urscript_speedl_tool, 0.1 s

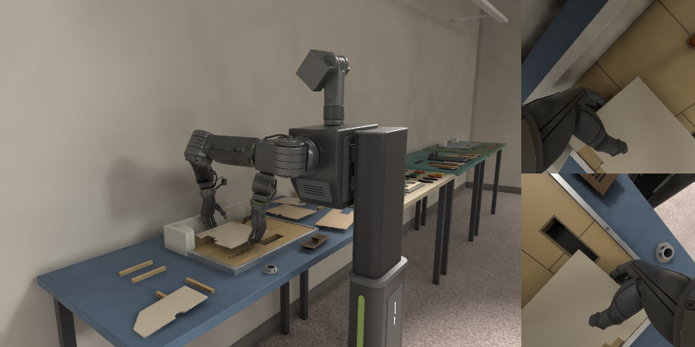R -51 468 1298, -61 62 49, 45 78 -43, 61, tips 13 3 105, 17 76 105, 3 76 105, -10 77 102, -23 78 91. L -163 469 1396, 58 61 -54, 49 -79 -37, 62, tips 13 -2 105, 17 -76 106, 4 -77 105, -11 -76 102, -24 -79 90. Base. Camera 527, 0 19 98, 100 2 0

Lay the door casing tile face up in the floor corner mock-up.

speedl(in_tool([0.000, 0.000, 0.000, 0.00, 0.00, 0.00]), a=5) # right
rq_move(64) # right
set_thumb([0.000, 0.000, 0.000]) # right
set_index([0.002, 0.008, 0.010]) # right
set_middle([0.000, 0.000, 0.000]) # right
set_ring([0.000, 0.000, 0.000]) # right
set_little([0.000, 0.000, 0.000]) # right
speedl(in_tool([-0.006, 0.004, 0.003, 0.00, 0.00, 0.00]), a=5) # left
rq_move(61) # left
set_thumb([0.000, 0.000, 0.000]) # left
set_index([0.000, 0.000, 0.000]) # left
set_middle([0.000, 0.000, 0.000]) # left
set_ring([0.000, 0.000, 0.000]) # left
set_little([0.000, 0.000, 0.000]) # left
set_base([0.000, 0.000, 0.00])
